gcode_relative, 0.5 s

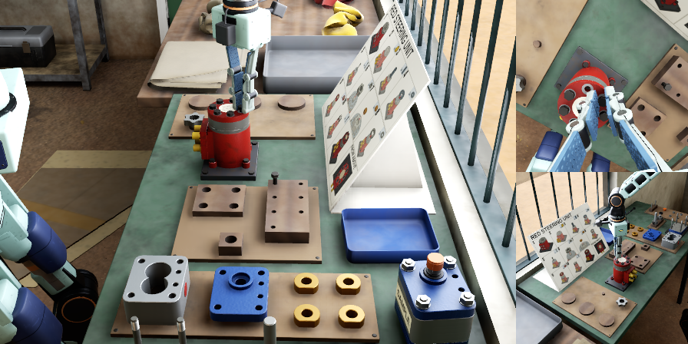R 513 34 968, -1 0 -100, 58 -82 0, 12. Base. Camera 314 -1095 1527, 16 83 -53, 98 -21 -2

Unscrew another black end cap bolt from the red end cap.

G91 G1 X-4.6 Y2.1 Z0.2 A0.2 B-0.3 C45.9 S7.9
